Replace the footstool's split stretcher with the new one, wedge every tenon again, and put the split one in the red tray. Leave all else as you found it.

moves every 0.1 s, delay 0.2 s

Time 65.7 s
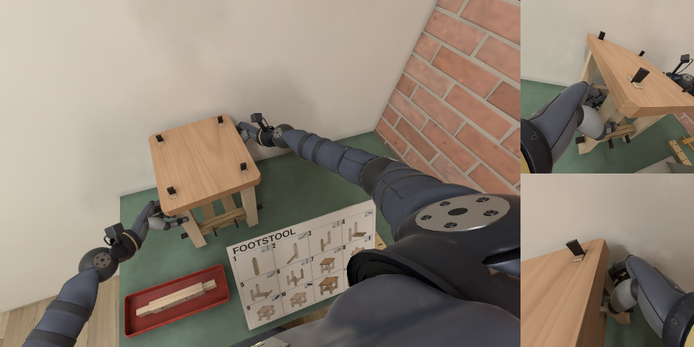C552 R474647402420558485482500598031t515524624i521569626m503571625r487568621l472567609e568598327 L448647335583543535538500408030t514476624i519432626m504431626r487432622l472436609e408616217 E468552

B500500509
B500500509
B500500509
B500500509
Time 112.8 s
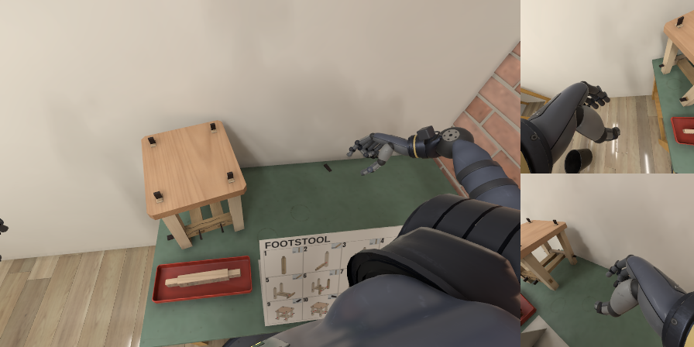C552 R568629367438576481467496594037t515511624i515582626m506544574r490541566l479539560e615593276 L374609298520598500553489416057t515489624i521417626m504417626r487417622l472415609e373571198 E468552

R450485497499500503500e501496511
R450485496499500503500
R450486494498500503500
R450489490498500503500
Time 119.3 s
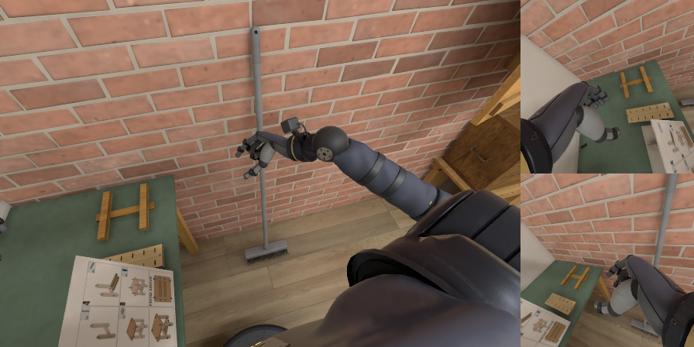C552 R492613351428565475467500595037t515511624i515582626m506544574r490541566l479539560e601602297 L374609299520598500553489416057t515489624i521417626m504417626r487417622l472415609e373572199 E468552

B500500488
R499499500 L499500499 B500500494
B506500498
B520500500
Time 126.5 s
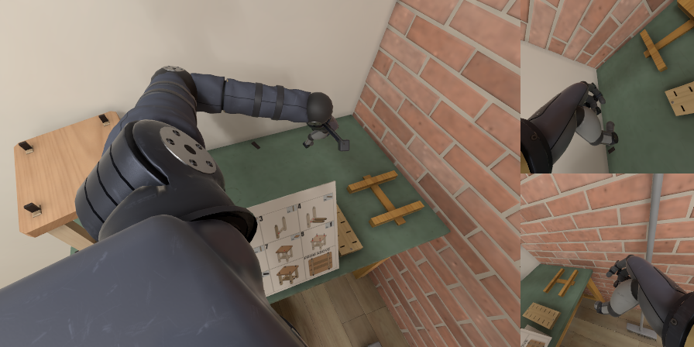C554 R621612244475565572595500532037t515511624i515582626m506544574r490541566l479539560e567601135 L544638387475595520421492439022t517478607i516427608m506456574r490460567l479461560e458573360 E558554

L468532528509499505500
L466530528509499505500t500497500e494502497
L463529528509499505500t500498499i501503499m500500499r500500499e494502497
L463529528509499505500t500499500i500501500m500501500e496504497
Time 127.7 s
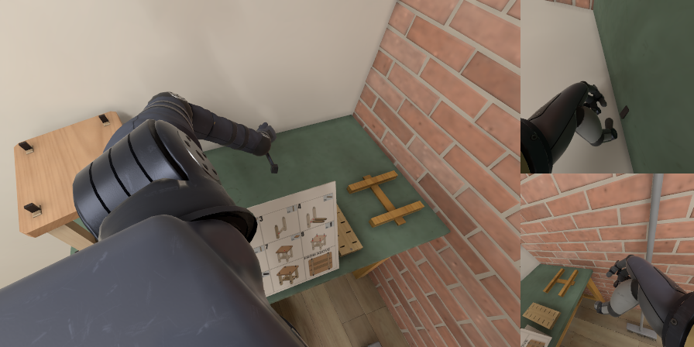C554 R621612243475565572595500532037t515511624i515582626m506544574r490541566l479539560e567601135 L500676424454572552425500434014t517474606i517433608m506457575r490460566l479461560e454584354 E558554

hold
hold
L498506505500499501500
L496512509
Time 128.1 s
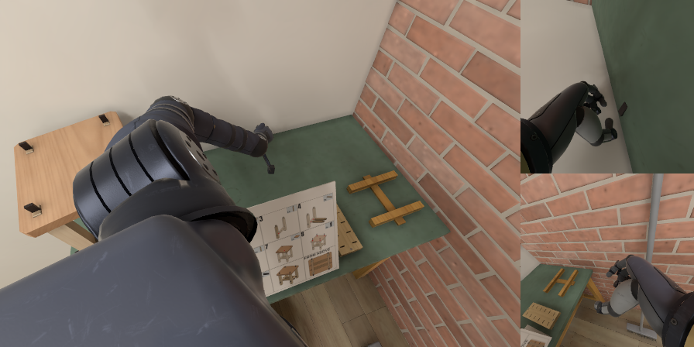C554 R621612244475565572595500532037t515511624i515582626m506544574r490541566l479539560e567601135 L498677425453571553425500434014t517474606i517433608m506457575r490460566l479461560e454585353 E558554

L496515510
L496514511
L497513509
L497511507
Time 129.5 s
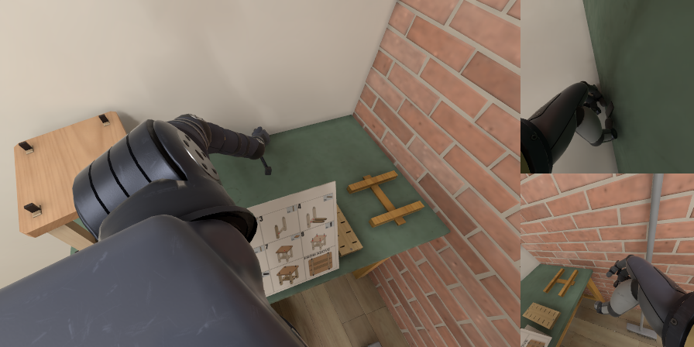C554 R621612243475565572595500532037t515511624i515582626m506544574r490541566l479539560e567601135 L496688431452571552426500433014t517474606i517433608m506457575r490460566l479461560e463594350 E558554

hold
L500503499
Lt501500501
Li500499501
hold
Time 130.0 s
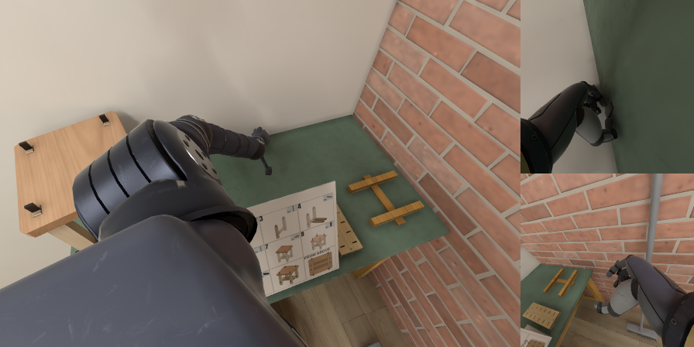C554 R621612244475565572595500532037t515511624i515582626m506544574r490541566l479539560e567601135 L496688431452571552426500432014t517474606i517433607m506457575r490460566l479461560e464595350 E558554

hold
L500503500t501495500i501505500
L500502500
hold
Li500505500
hold
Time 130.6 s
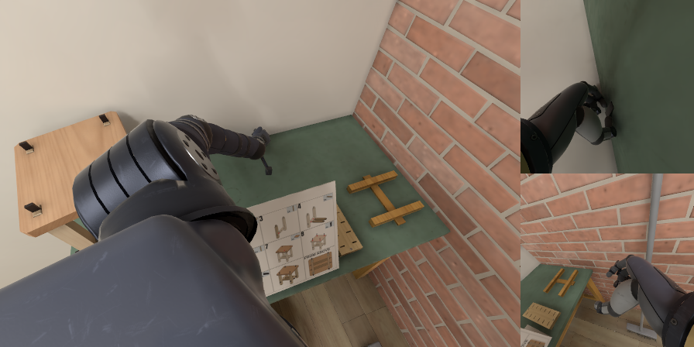C554 R621612244475565572595500532037t515511624i515582626m506544574r490541566l479539560e567601135 L496688431452571552426500432009t517470606i518436607m506457575r490460566l479461560e464595350 E558554

Lt500499500i500505500
Lt500498500i500505500
Lt500497500
Lt500497500i500505500
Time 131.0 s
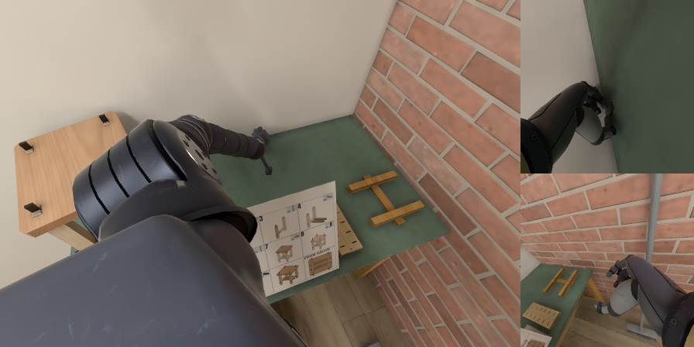C554 R621612244475565572595500532037t515511624i515582626m506544574r490541566l479539560e567601135 L496688431452571552426500432005t517468606i518439608m506457575r490460566l479461560e464595350 E558554

Lt500500499i500501499m500500499
Lt501498498i501503498m500500497r500499498l500500498
Li501504498r500500497
L499502499t501497499m500500497r500500497l501500497
Lm500500497r500500497
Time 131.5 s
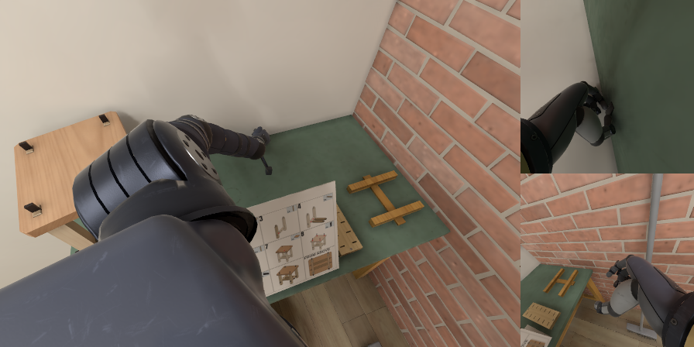C554 R621612244475565572595500532037t515511624i515582626m506544574r490541566l479539560e567601135 L496688431452571552426500432004t517467606i518441607m506457573r490460565l479461559e464595350 E558554

Lm500500497r500500497l501499498
Lm500500497r500500497l500500498
Lm500500497r500500497l500500498
hold
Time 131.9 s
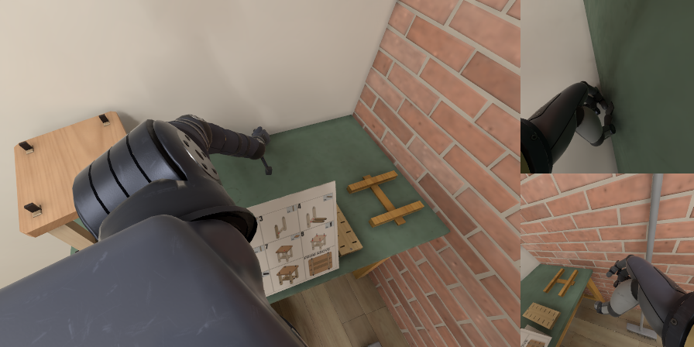C554 R621612244475565572595500532037t515511624i515582626m506544574r490541566l479539560e567601135 L496688431452571552426500432003t517467606i518441608m506457569r490460561l479460556e463595350 E558554

Lm500500497r500499498l500499498
hold
hold
Lm500499499r499499499l500499499
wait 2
L499498499t501496498i501505497r500499499l500500499
L500495498m500500499
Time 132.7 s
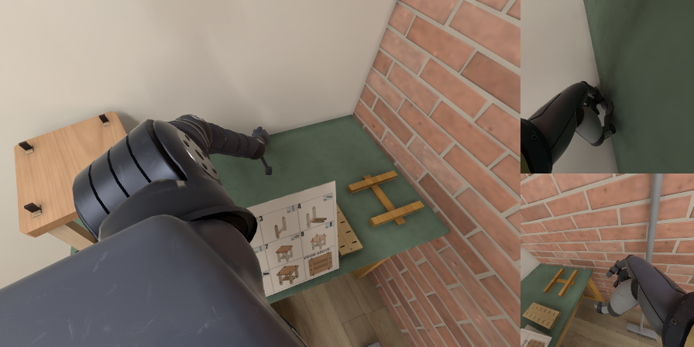C554 R621612244475565572595500532037t515511624i515582626m506544574r490541566l479539560e567601135 L496688431452571552426500432004t517467606i518441608m506456564r490459558l478459552e463594350 E558554

L501492495t500496498i501505498r500499499
L503492490t499498499i500503499
L504492487i500503500m500500502r500500501l501500501
L505493487m500500503r500501502l501501502
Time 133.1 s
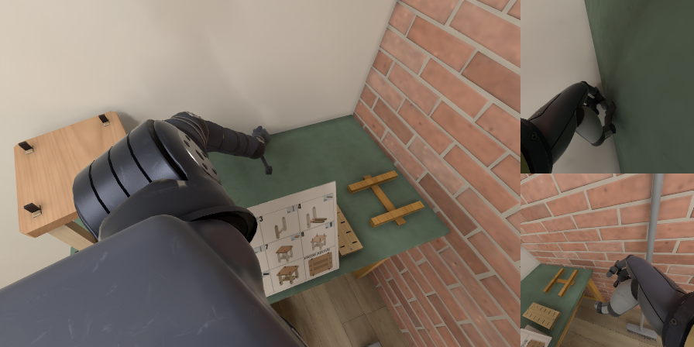C554 R621612243475565572595500532037t515511624i515582626m506544574r490541566l479539560e567601135 L496686430452571552426500432004t518467606i519441607m506456564r490458557l478459552e461593350 E558554

L503496491t500498499r500501503
Lm500500502l500501502
Lt500498499i500503499l500500501
Lt500498499i500502499
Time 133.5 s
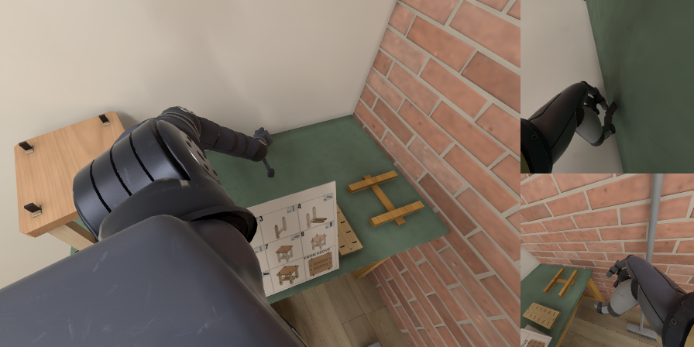C554 R621612244475565572595500532037t515511624i515582626m506544574r490541566l479539560e567601135 L497683425452570552426500432002t517466606i518443608m506456566r490459559l479460553e457590351 E558554

Lt500497501i500504501m500501508r500501507l501501506
Lt500497501
Lt500497501i500504500m500500506
L499500500500498500500t500497501i500502500l500500501
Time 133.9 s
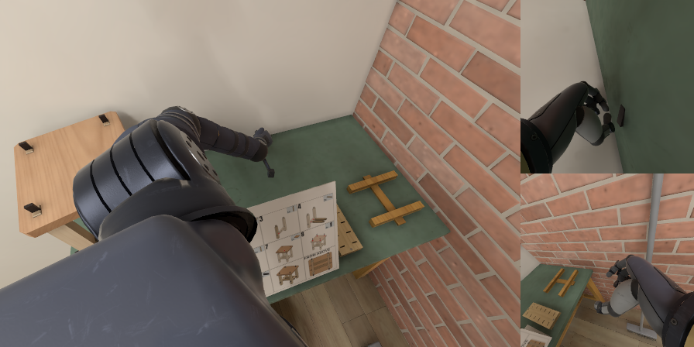C554 R621612243475565572595500532037t515511624i515582626m506544574r490541566l479539560e567601135 L497683425452571552426500432000t517464605i519445607m506456568r490459561l479460555e457590351 E558554

L497501498499491499500t500496500
L495501496499485498500t500496500
L495501496499482498500t500499499i500503498r500500499
L494501496499482498500t501499499i501504498m500500498r500500497l500500498
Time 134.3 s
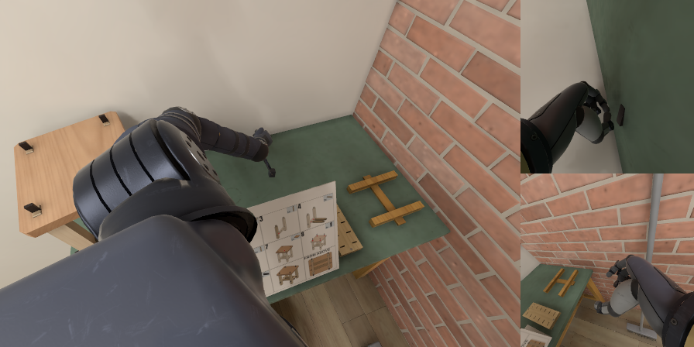C554 R621612243475565572595500532037t515511624i515582626m506544574r490541566l479539560e567601135 L497684425450571549430500428000t517460607i519448609m507457574r490460566l479461560e458591351 E558554

L494502496499482498500m500500497l500500497
L494503497499484499500m500500497r500500497
L497505497499490499500m500500497r500500497l501499498
L499506498500496500500m500500497r500499498l500499498
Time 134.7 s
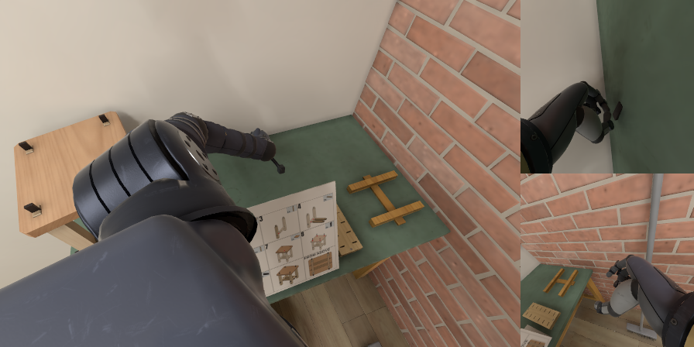C554 R621612243475565572595500532037t515511624i515582626m506544574r490541566l479539560e567601135 L494684422441574533451501413000t518460607i519449608m507456572r490460564l479461558e462594350 E558554

L499505499500499500500r500499498
Ll500500499
hold
hold
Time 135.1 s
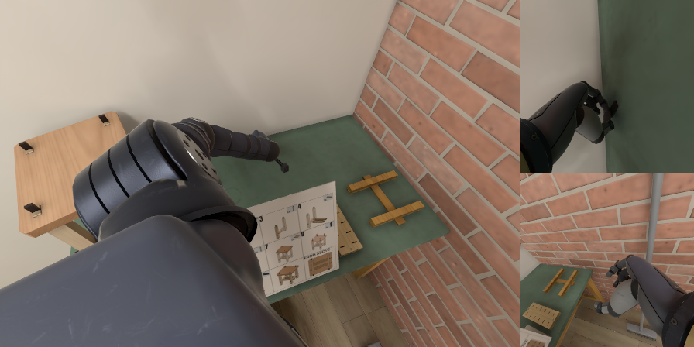C554 R621612244475565572595500532037t515511624i515582626m506544574r490541566l479539560e567601135 L493686421439574527460500408000t518460607i520449608m507456569r490459561l478460556e465596349 E558554

Li500502499
L500501500t500497498i500503498
Lt500494497i501505497m500499498r500499498l500499498
L500502500m500500497r500499497
Lm500500497l500499498
Lm500500497r500499497l500499498
L502502499l500499498
L508502496m500499498
L515502493m500499498
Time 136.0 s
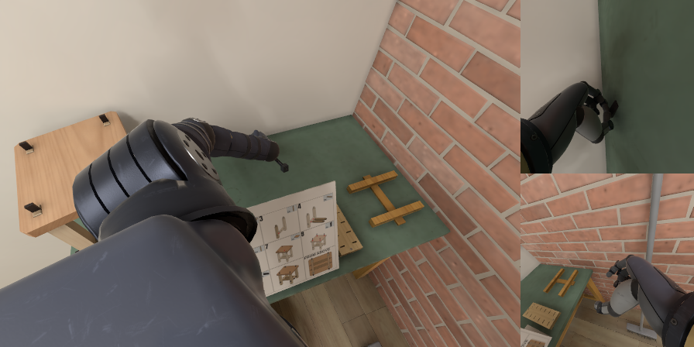C554 R621612244475565572595500532037t515511624i515582626m506544574r490541566l479539560e567601135 L493686422439574527460500408000t517460606i520449607m507456565r490458558l478459553e465596349 E558554

L519502492r499499499
L519501492t500499499i500501499m499500500r499500500
L517500493m500501503r500501502l501501502
L517501493m500501504r500501503
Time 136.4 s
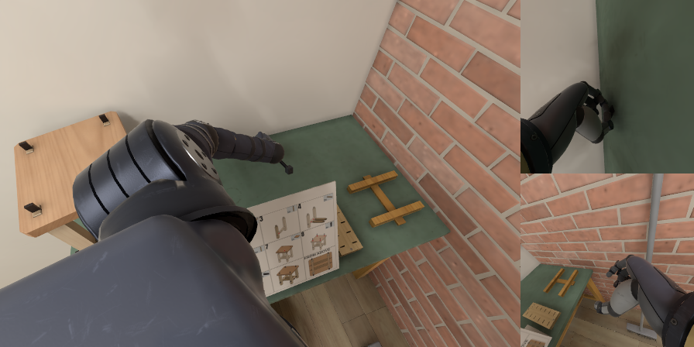C554 R621612243475565572595500532037t515511624i515582626m506544574r490541566l479539560e567601135 L498687419439575527460500409000t517460606i520449607m507455563r490457556l478458551e468597348 E558554

L517501493r500501503l501501503
L518502492m500500502
L517502493r500500501l500501501
L517502492m500500501r500500501
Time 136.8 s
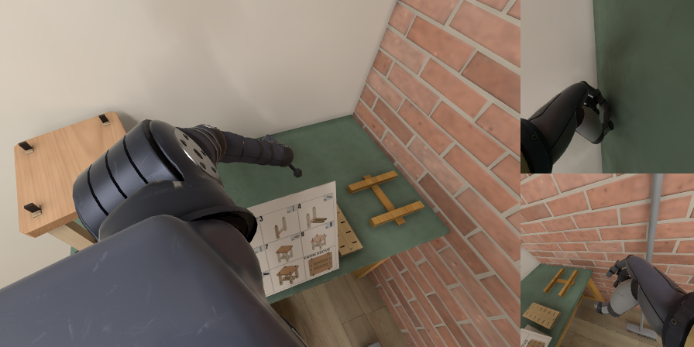C554 R621612243475565572595500532037t515511624i515582626m506544574r490541566l479539560e567601135 L505688416439575527460500409000t517460606i520449607m506456566r490458559l479459553e472600347 E558554

L517503492m500500501
L517503492
L518503492t500499499
L518503492
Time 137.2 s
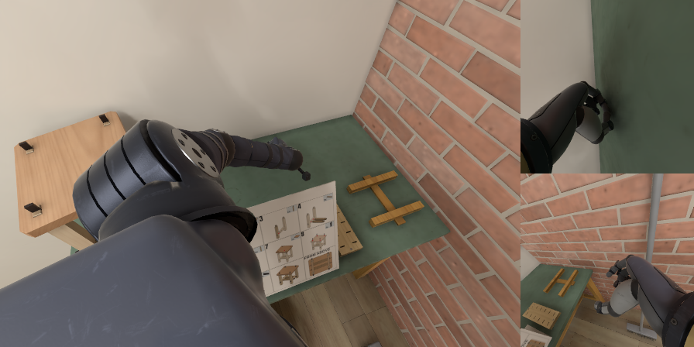C554 R621612244475565572595500532037t515511624i515582626m506544574r490541566l479539560e567601135 L512688413439574527460500408000t517460606i520449607m506456567r490459560l478460554e477602345 E558554

L518503491i500501500
L518503491
L518503491
L518503491
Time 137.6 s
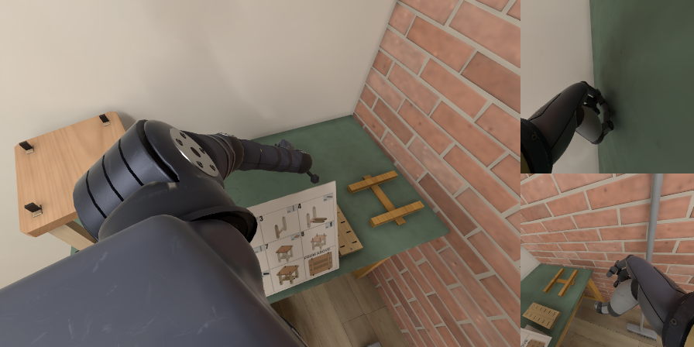C554 R621612244475565572595500532037t515511624i515582626m506544574r490541566l479539560e567601135 L520688410439574527460501408000t517461606i520449607m506456568r490459560l478460554e482603344 E558554

L518503492
L518503492
L518503491
L517503492
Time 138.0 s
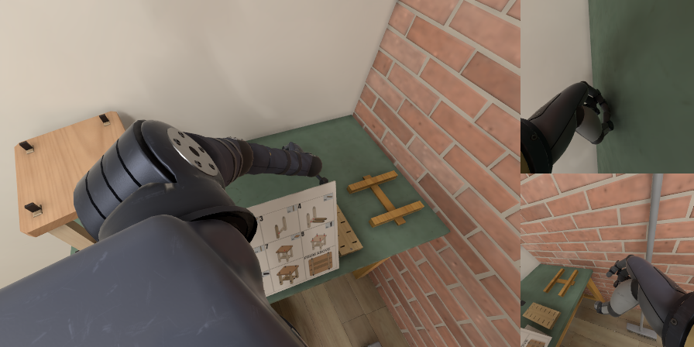C554 R621612244475565572595500532037t515511624i515582626m506544574r490541566l479539560e567601135 L527688407439574527460500408000t517461606i520449607m506456568r490459560l478460554e488604342 E558554

L510503495
hold
hold
L498492500
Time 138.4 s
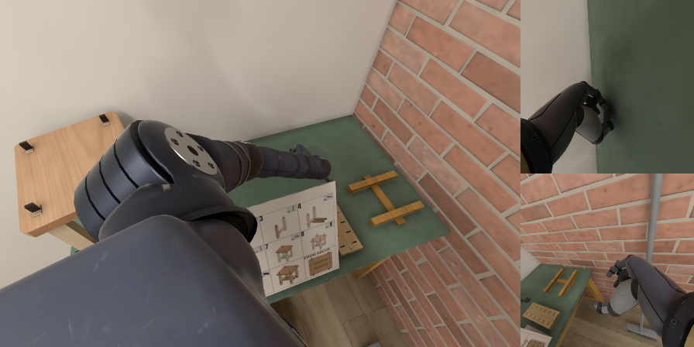C554 R621612244475565572595500532037t515511624i515582626m506544574r490541566l479539560e567601135 L533688404439574527460500408000t517461606i520449607m506456568r490459560l478460554e493605340 E558554

L494483502
L480483509
L468491512
L461496515
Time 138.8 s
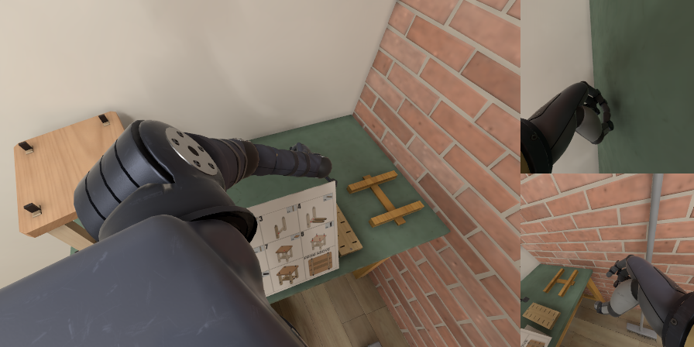C554 R621612243475565572595500532037t515511624i515582626m506544574r490541566l479539560e567601135 L532684404439575527460500409000t517461606i519449607m506456568r490459560l478460554e488604342 E558554

L460499515
L460500516i500502499
L461499516
L461499515
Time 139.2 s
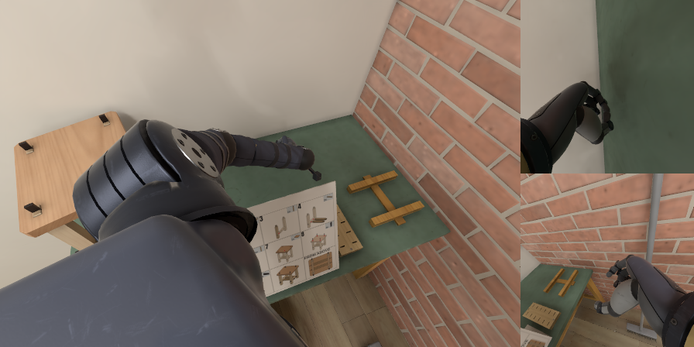C554 R621612243475565572595500532037t515511624i515582626m506544574r490541566l479539560e567601135 L517682410439574527460500409000t517461606i519449608m506456568r490459560l478460554e475601346 E558554

L461499515e477486507
L461499516499500500500
L463499515
L477499509
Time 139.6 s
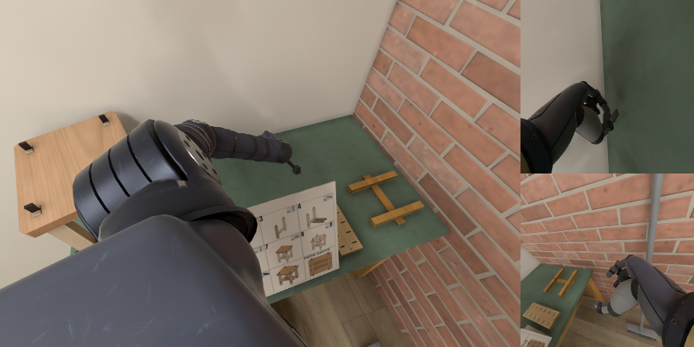C554 R621612244475565572595500532037t515511624i515582626m506544574r490541566l479539560e567601135 L500682417439574527460500409000t517461606i519449607m507456568r490459560l478460554e464596349 E558554

hold
hold
Lt501498499
hold
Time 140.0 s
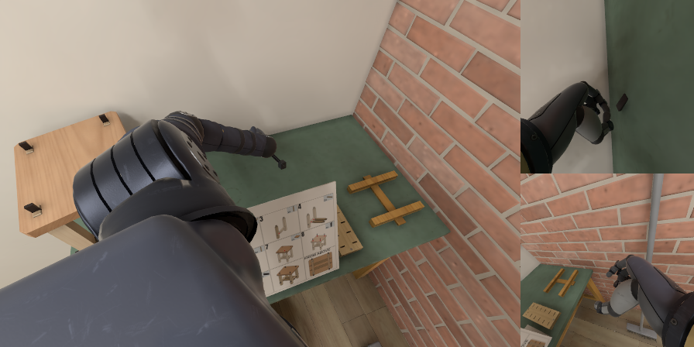C554 R621612243475565572595500532037t515511624i515582626m506544574r490541566l479539560e567601135 L490681421439575526460499409000t517461606i519449607m507456568r490459560l478460554e459592350 E558554

hold
L500504501t500499500i500500499m500500501r500500501l501500501
L502508501500500499500t500505501i499493500m500500502r500500502l501500502
L503510501499500498500t500510500i499486501r500502504l501502503
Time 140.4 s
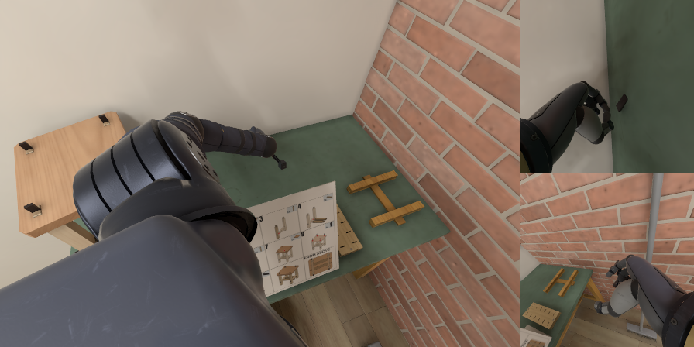C554 R621612243475565572595500532037t515511624i515582626m506544574r490541566l479539560e567601135 L490682421439575526460499409000t518460606i519449607m507456568r490459560l478460554e459592350 E558554

L503509502499500498500t500513501i498485501m500500502l501502503
L502508501500500498500m500500502r500501503l500501502
L501506501m500500505r500500502
L500506500l500499501
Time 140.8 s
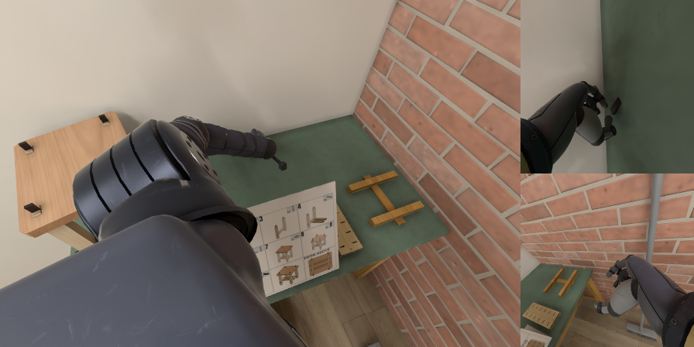C554 R621612243475565572595500532037t515511624i515582626m506544574r490541566l479539560e567601135 L491686421441576526460499408011t517471606i518435608m507456570r490460564l479462558e462595349 E558554

L500506500
hold
Ll500500501
hold
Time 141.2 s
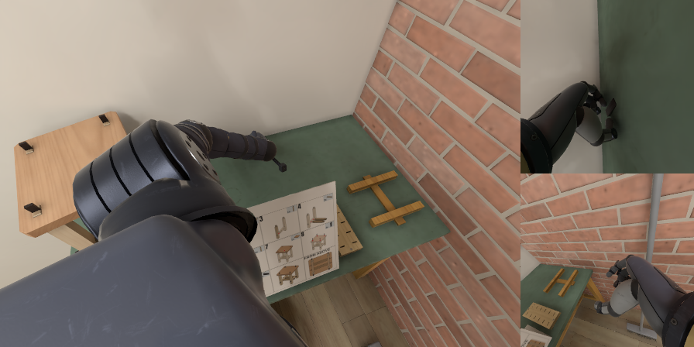C554 R621612244475565572595500532037t515511624i515582626m506544574r490541566l479539560e567601135 L492688422441577526460500408015t517474607i517432608m507456575r490460566l479461559e464597348 E558554

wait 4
L500502500
Li500501499
hold
hold
Lt501495500i501505500
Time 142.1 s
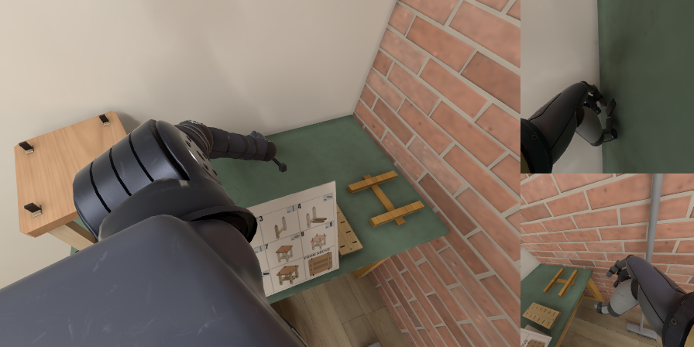C554 R621612244475565572595500532037t515511624i515582626m506544574r490541566l479539560e567601135 L492688422441577526460500408015t517474606i517433607m507456575r490460566l478461560e464597348 E558554

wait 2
Li500504501
Li500504501
L500501499t500498500i500504500
Lt500497500i500505500
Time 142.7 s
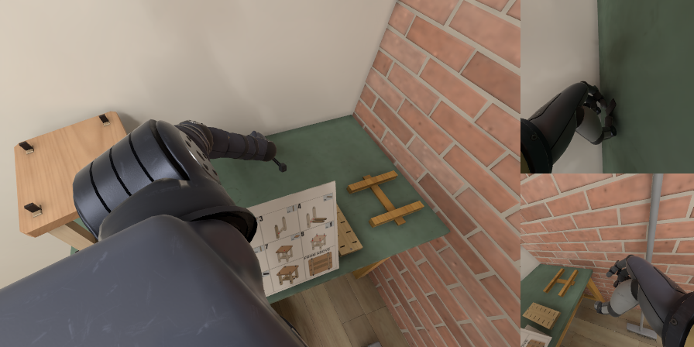C554 R621612244475565572595500532037t515511624i515582626m506544574r490541566l479539560e567601135 L492688422441577526460500408008t517469606i518437607m507456575r490460566l478461560e464597348 E558554

Lt500497500i501505500
Lt500501500i500501500
L499502500t501499498i501502498m500500498r500499499l501499499
Lt501498498m500500497r500500497l501500497
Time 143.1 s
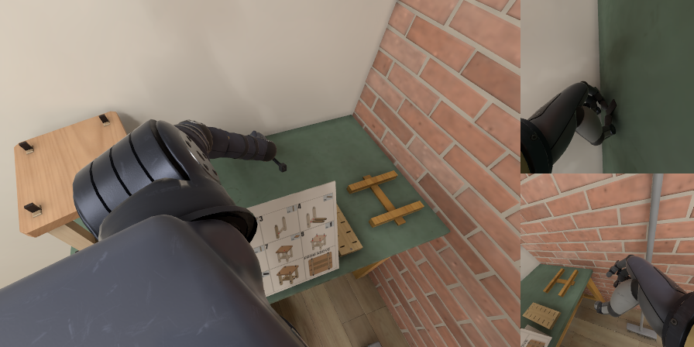C554 R621612244475565572595500532037t515511624i515582626m506544574r490541566l479539560e567601135 L492688422441577526460500408004t517467607i518441608m507456575r490460566l478461560e464597348 E558554

Lt500497499i500503499
Lm500500497r500500497l500500497
Lm500500497r500500497l500500497
Lm500500497
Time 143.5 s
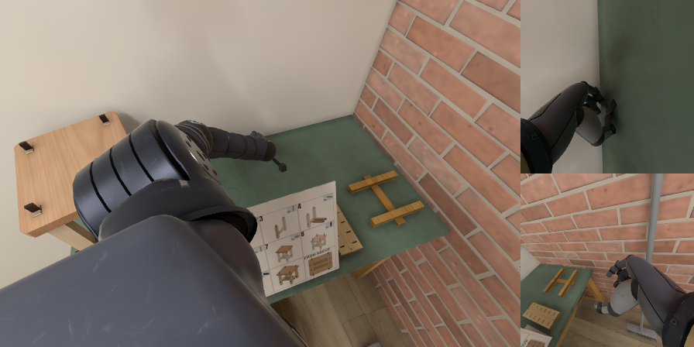C554 R621612244475565572595500532037t515511624i515582626m506544574r490541566l479539560e567601135 L492688422441577526460500408004t517467606i518440607m507456572r490460563l479461557e464597348 E558554

Lm500500497r500499498l500499498
hold
hold
L503502498m500500498r500499499
L510501495
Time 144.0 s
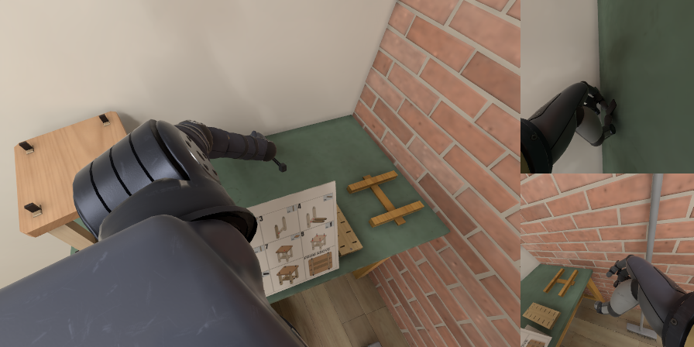C554 R621612244475565572595500532037t515511624i515582626m506544574r490541566l479539560e567601135 L492688422441577526460500408004t517467606i518441608m507456568r490459560l479460554e464597348 E558554

L516501493
L518501493
L517501493
L517501493
